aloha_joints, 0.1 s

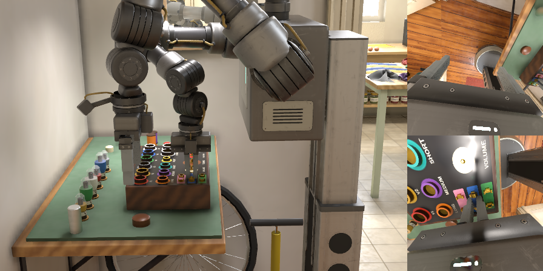R joints 97 -7 -115 136 -67 -14 -41, 276 -54 101, 0 0 -100, -100 1 0, 9. L joints 141 -14 137 134 37 18 162, 387 359 273, 0 0 -100, 0 -100 0, 110. Torso joints 804. Base. Camera 247 1381 644, 0 -96 -29, -100 1 -2
[2.454, -0.236, 2.386, 2.333, 0.639, 0.315, 2.829, 1.00, 1.695, -0.118, -2.007, 2.382, -1.162, -0.236, -0.711, 0.08, 0.804, 0.000, 0.000, 0.000]

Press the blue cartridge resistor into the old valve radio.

[2.456, -0.237, 2.385, 2.333, 0.639, 0.318, 2.829, 1.00, 1.697, -0.119, -2.006, 2.384, -1.163, -0.235, -0.708, 0.20, 0.803, 0.000, 0.000, -0.001]
